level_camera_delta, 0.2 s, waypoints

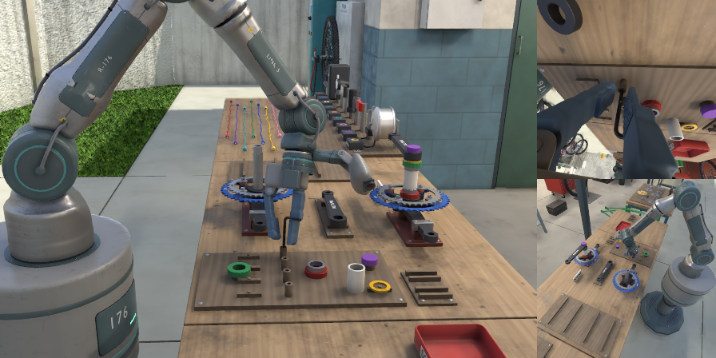R 41 471 1038, -12 91 -39, 96 1 -27, 18. Base. Camera 513, 0 32 95, 100 0 0

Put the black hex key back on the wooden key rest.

R495500501500505500500 B500500500
